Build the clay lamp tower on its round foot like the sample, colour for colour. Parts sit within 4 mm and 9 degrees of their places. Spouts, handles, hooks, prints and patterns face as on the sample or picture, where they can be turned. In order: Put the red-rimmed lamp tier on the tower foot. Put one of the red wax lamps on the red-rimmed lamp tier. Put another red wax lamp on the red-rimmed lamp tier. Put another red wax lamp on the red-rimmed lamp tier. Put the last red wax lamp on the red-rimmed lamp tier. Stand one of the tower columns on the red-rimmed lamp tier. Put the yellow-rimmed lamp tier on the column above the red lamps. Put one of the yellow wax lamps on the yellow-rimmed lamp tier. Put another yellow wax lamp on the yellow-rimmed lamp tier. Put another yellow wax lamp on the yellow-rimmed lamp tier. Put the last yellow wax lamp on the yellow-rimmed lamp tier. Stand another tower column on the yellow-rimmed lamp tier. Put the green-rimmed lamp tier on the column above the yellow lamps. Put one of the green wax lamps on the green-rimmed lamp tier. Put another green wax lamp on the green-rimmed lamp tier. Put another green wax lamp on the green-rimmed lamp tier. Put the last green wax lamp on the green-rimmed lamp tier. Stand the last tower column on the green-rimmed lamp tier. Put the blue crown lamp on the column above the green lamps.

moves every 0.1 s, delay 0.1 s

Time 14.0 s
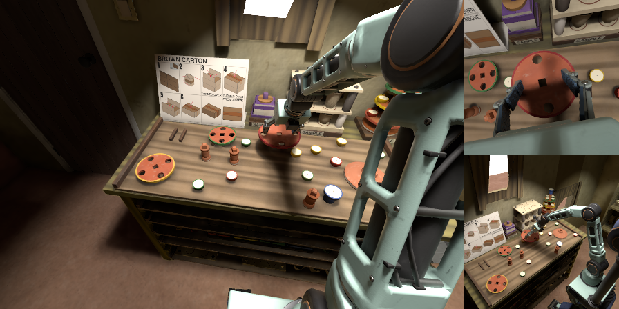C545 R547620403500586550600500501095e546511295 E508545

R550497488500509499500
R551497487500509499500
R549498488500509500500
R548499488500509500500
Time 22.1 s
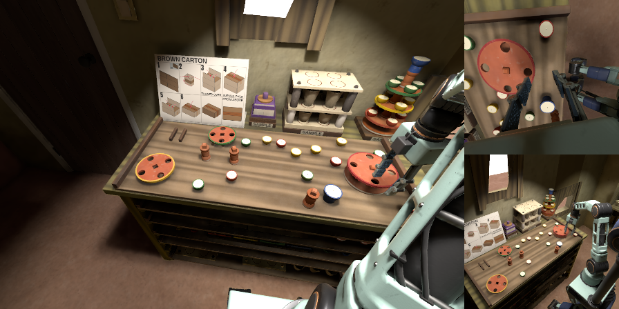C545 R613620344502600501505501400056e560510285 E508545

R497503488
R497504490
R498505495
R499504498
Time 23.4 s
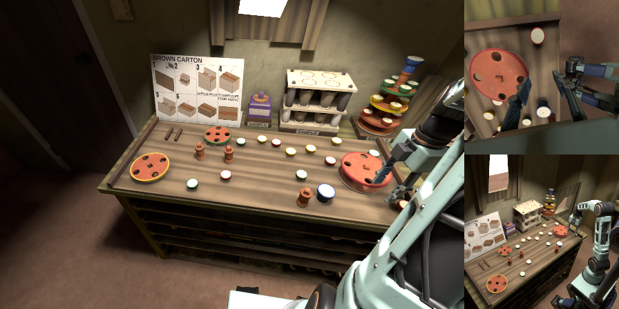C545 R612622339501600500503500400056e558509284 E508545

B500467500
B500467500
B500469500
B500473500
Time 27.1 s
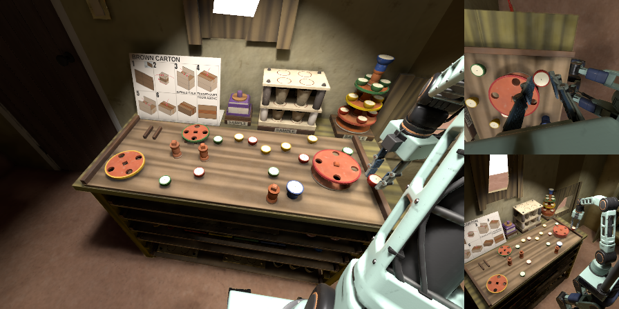C545 R609621351501600500518500402039e560511288 E508545

R492498537500492500500
R494503530500495500500
R496505522501498500500
R498506514
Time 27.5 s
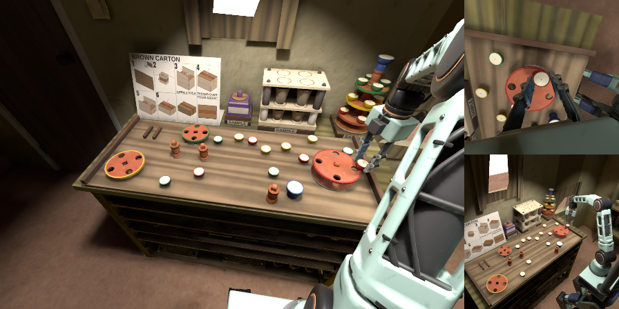C545 R606620365501600499527499404039e562516297 E508545

R499505506
R500503502
R500501500
hold
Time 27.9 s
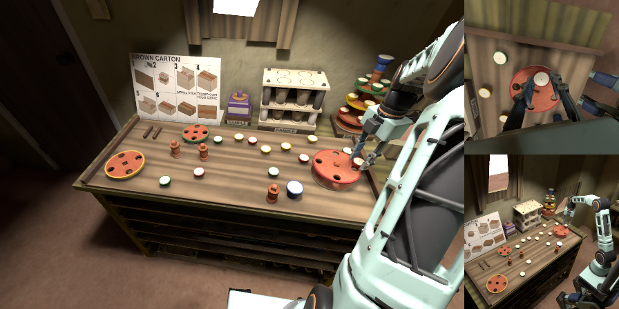C545 R605622368501600500528500404039e562517299 E508545

hold
R499502499
R499504498
R499505498
R500506499
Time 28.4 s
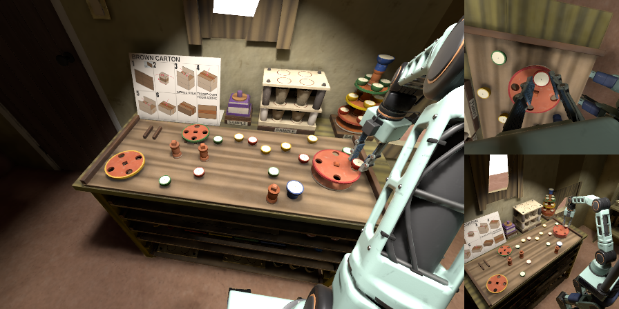C545 R605623367501600500528500404039e562517299 E508545

R500506500
R500505500
R500503500
R500502500
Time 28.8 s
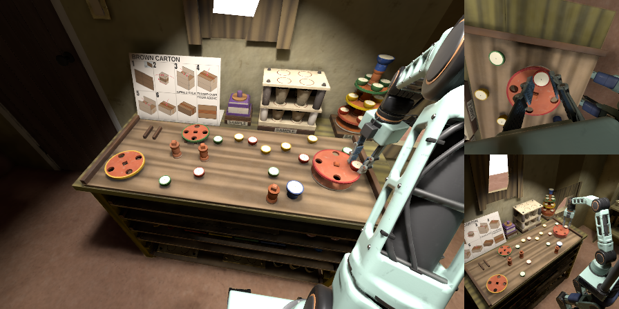C545 R605625367501600500528500404039e563518300 E508545

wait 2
R500500500
hold
R500500500500500500512
hold
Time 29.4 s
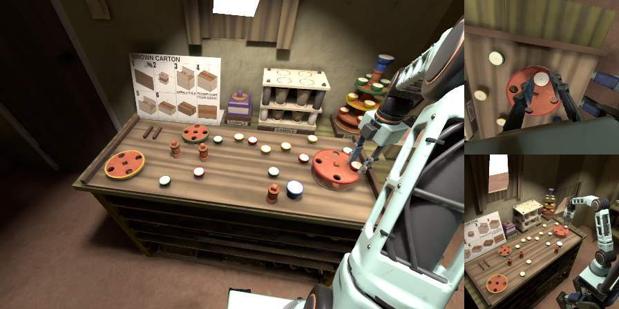C545 R605626367501600500528500404040e563518300 E508545

hold
hold
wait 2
R500496500
R500490500
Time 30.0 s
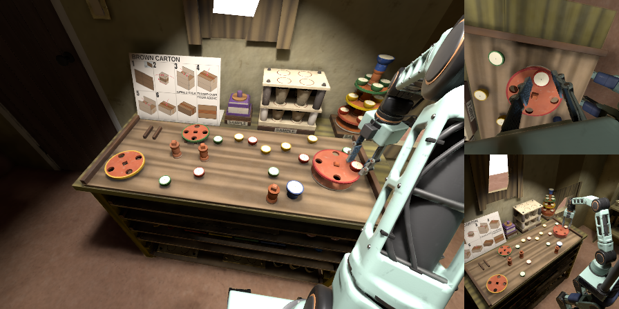C545 R605626367501600500528500404051e563518300 E508545

R499485500
R497483501500502500505
R491485506500504500500
R483490512500506500500
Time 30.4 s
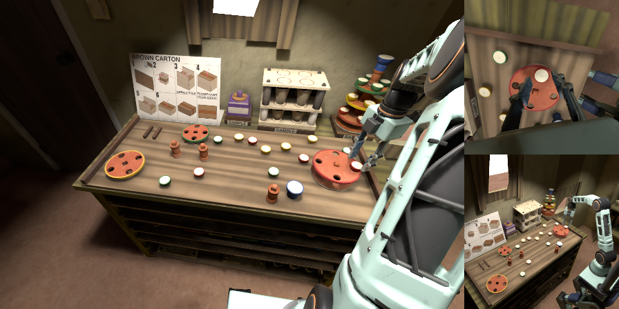C545 R604620367501600500526500404052e561516298 E508545

R472495518499508500500
R464499523499510500500
R459502526500512500500
R459504526501512500500
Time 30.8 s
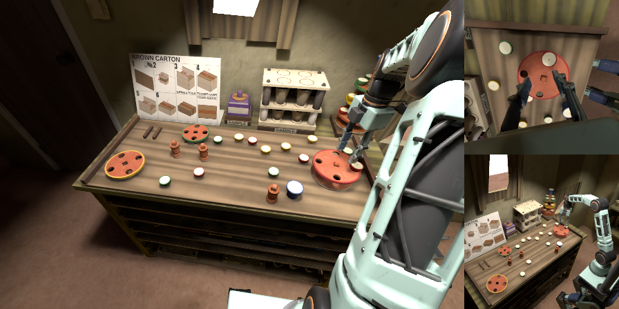C545 R593617375501600499515499401056e557517301 E508545

R460506525501512501500
R462508524500511501500
R467509520500510500500
R471511517500508500500
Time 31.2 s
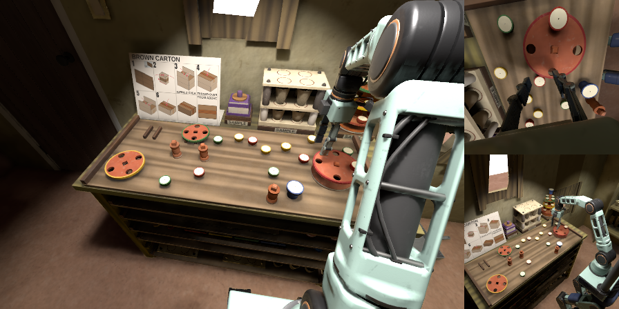C545 R576620385500600500497500400056e550520307 E508545

R480512510500506500500
R488514506501505500500
R497515500501503501500
R503515496
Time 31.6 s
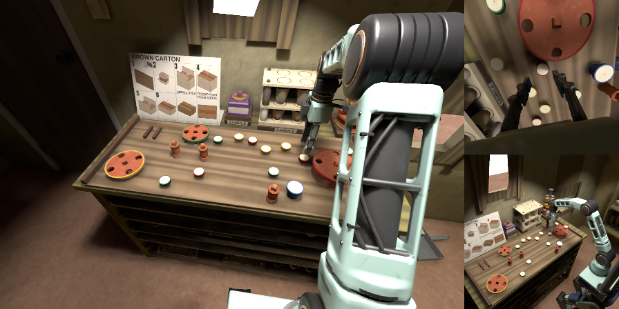C545 R566625390501600500486500401056e546522312 E508545

R505512495500501500500e506501500
R503507497
R502503499
hold
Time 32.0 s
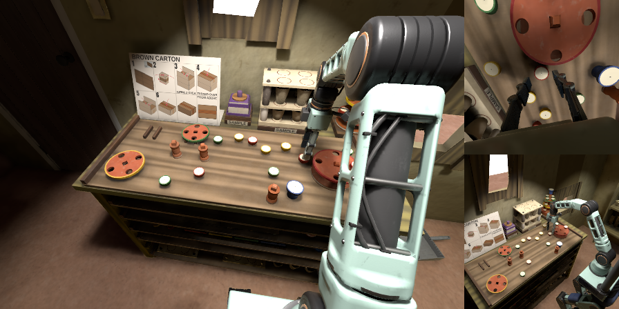C545 R568630389501600500485500401056e548523312 E508545

hold
hold
R501503500
R502506499
R502510499
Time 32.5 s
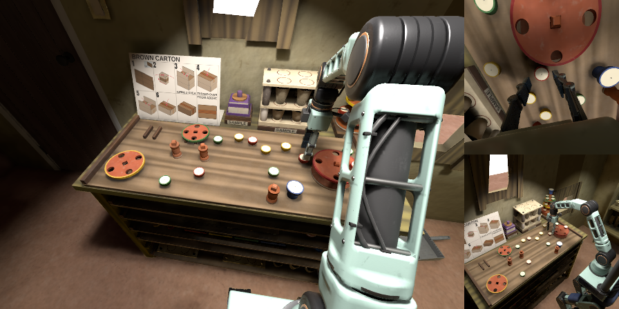C545 R568631389501600500485500401056e548523312 E508545

R502512499
R501513500
R500511500
R500508500
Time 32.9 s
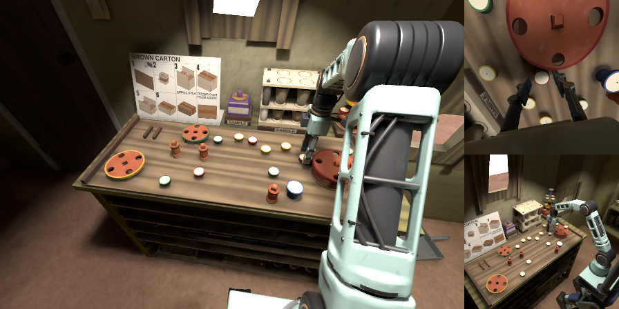C545 R569636388501600500485500401056e549525314 E508545

R500506500
R500504500
R500502500500500500472
R500501500
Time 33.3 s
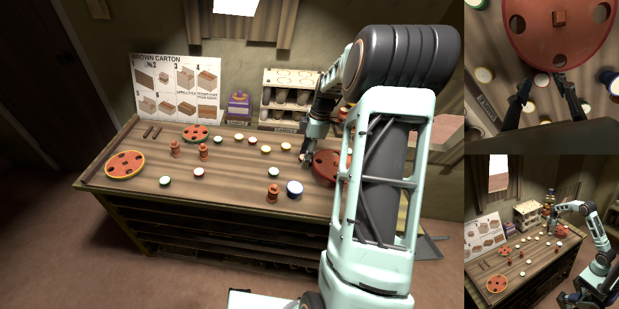C545 R569638389501600500485500401056e549526315 E508545

R500501500
hold
hold
hold
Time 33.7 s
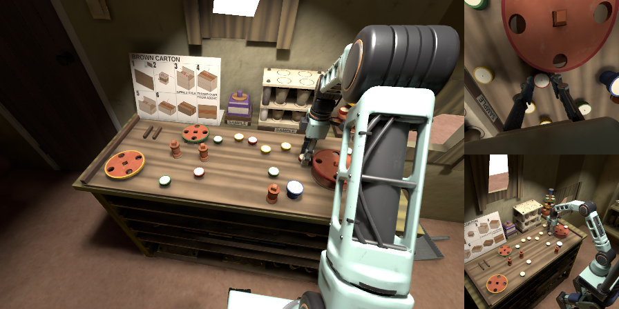C545 R569639389501600500485500401039e549526315 E508545

hold
R500496500
R500491500500499500500
R498481501500496500500
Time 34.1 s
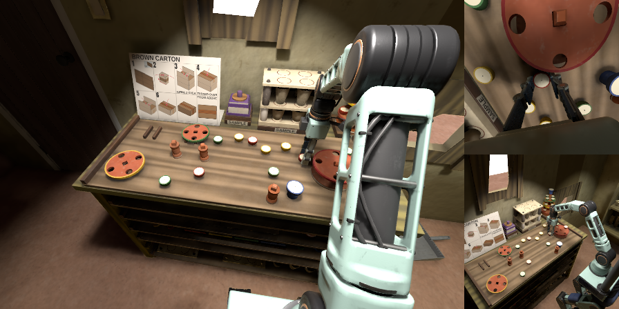C545 R569638388501600500485500401039e549526315 E508545

R497473502500493500500
R496469501500492500500
R497470499500492500500
R503475492500492500500
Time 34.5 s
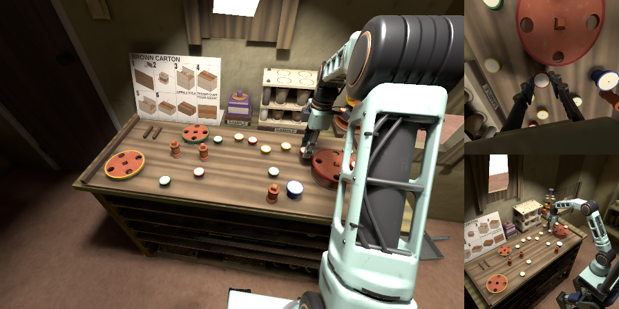C545 R567628389501600500493500400039e548522311 E508545

R509481486500492500500
R515490480500492501500
R518496477499492501500
R517501479499494500500
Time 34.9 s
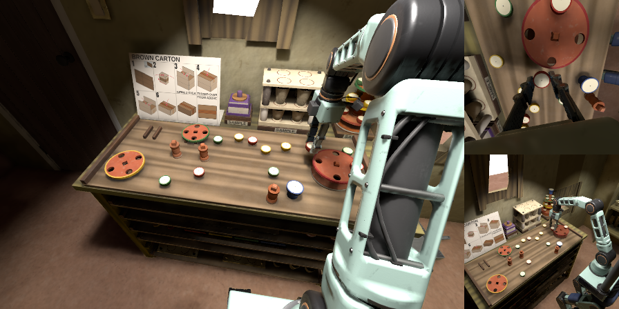C545 R572619382500600500507500400039e550516303 E508545

R512504485
R507506492
R503505497
R501503499
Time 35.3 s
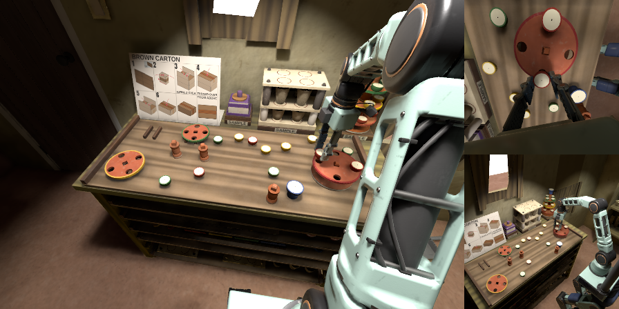C545 R576621377500600500511500401039e551515301 E508545

R501502499
hold
R500500500
hold
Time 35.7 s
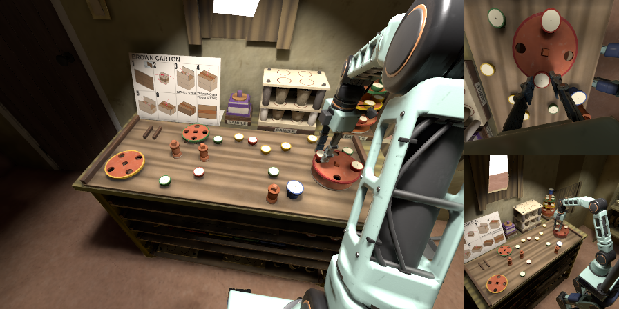C545 R577622376501600500511500401039e551515301 E508545

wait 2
R500502500
R499504500
R499506500
R500507500
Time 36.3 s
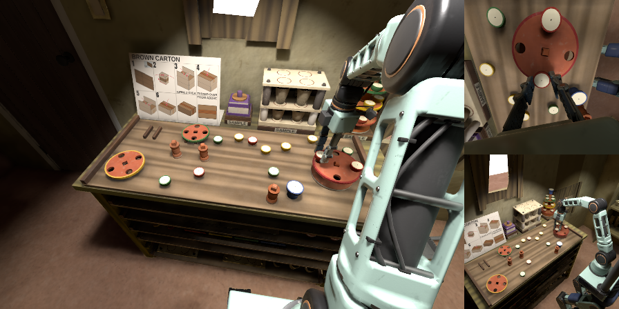C545 R577623376501600500511500401039e551516301 E508545

R500506500
R500505500
R500503500
hold
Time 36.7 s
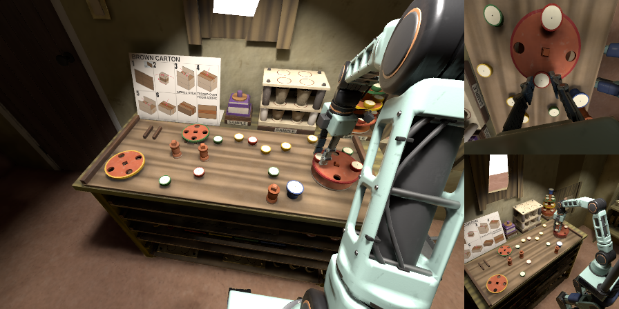C545 R577626376501600500511500401039e551516302 E508545

hold
R500500500501500500512
hold
hold
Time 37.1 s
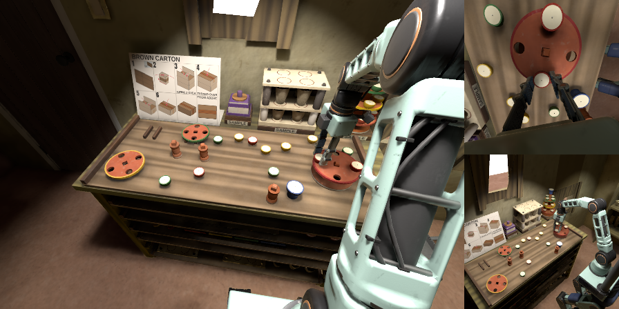C545 R577626376501600500511500401045e551516302 E508545

hold
hold
hold
R500495500
R500489500
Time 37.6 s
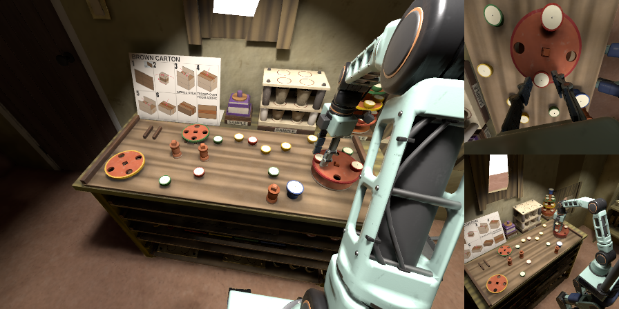C545 R577626376501600500511500401051e551516302 E508545

R498484501500499500500
R495483503499498500505
R487487509499497500500
R477493516500496500500
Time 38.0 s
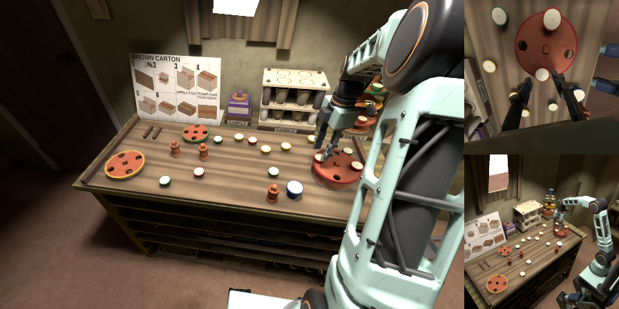C545 R575619377501600500513500401054e550515300 E508545

R467499523500494500500
R460503527500492500500
R456506530500492500500
R455508531500492500500
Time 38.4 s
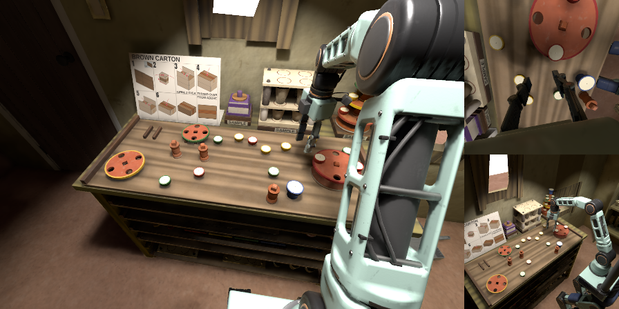C545 R560619387501600500523500403056e547518305 E508545

R455509531500492500500
R455509531501492500500
R456509530501492501500
R457510530501492501500
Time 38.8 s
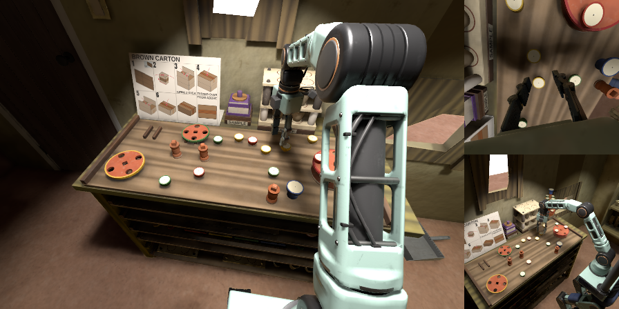C545 R540622401501600500534499406056e540526316 E508545

R462511527500493500500
R466510523501494500500
R473509518501496501500
R480508514501498501500
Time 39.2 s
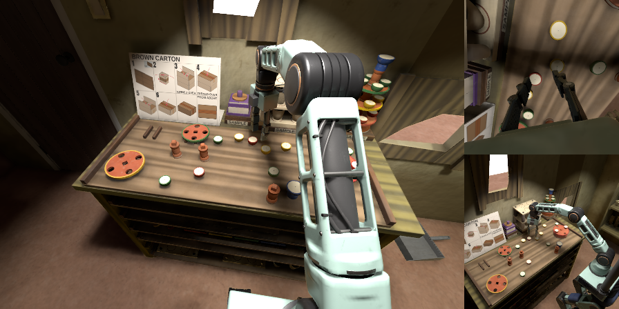C545 R523627412501600500544499410056e532539327 E508545

R488508509
R494506505
hold
R500501501
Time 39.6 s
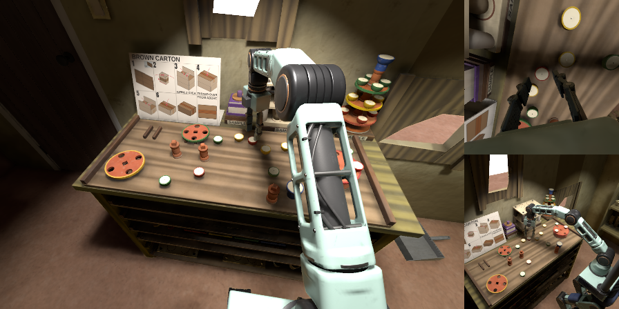C545 R520630415500600500544500410056e531542329 E508545

R500500500
hold
R500500500
R501503499
R502506499
R502510499
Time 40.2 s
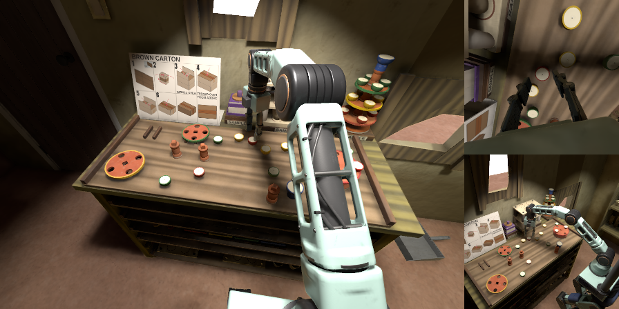C545 R520630415500600500544500410056e531542329 E508545

R501514499
R500514500
R500511500
R500509499
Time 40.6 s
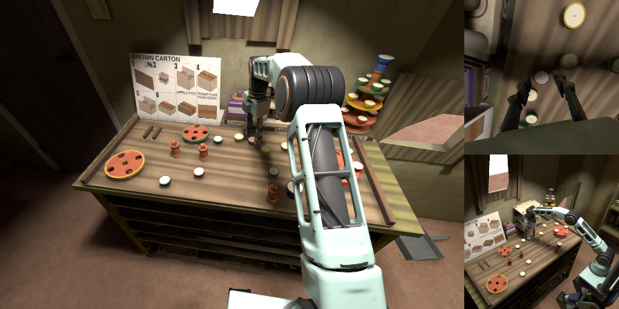C545 R520635415500600500544500410056e531543330 E508545

R500507500
R500504500
R500502500500499499472
R500501500
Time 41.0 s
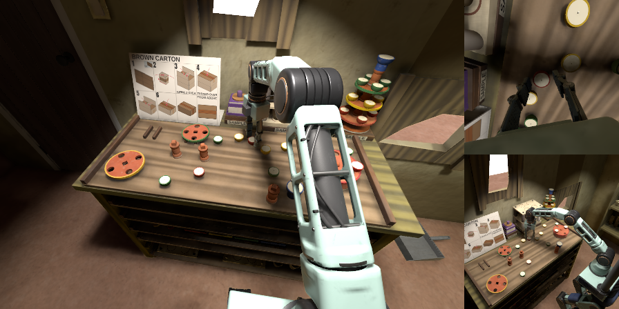C545 R520638414500600500544500410056e531544330 E508545

R499501500500500500500
hold
R500500500
hold
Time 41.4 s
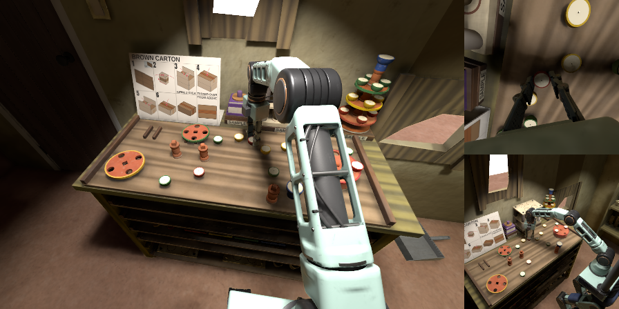C545 R520639414501600500545500411039e531544331 E508545

hold
hold
hold
R500495500
R501489500
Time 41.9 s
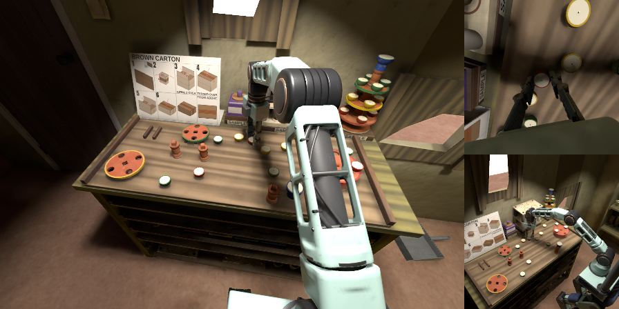C545 R520639414501600500545500411039e531544331 E508545

R505482498500499500500
R511478496500497500500
R522477491500496500500e516484490
R534480487499495500500e521481487
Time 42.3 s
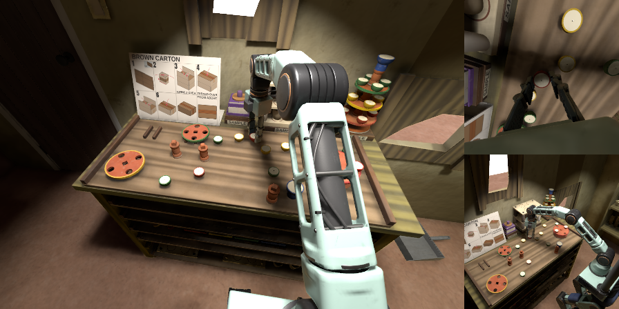C545 R522632414501600501547500412039e532541328 E508545

R543483484499494500500e522480485
R546485482499494500500
R548487481499494500500
R549488481500493500500
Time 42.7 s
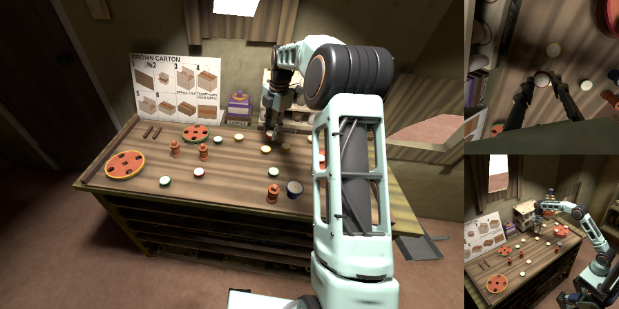C545 R539624407500600500554500416039e541532322 E508545

R550490481500493500500
R549490481500494499500
R548492482499494499500
R549493481499494500500
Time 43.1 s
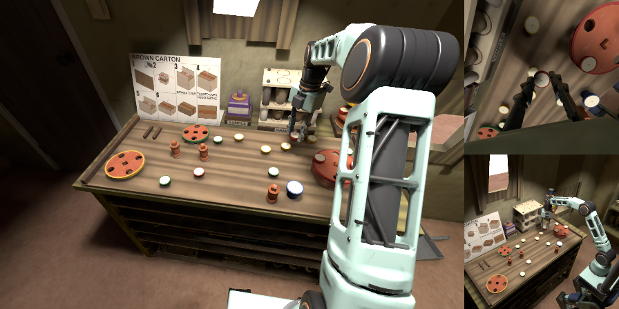C545 R561620399500600501562500421039e550526315 E508545

R550495481499494500500
R547497482500494500500
R541500484500494499500
R536502486500495499500
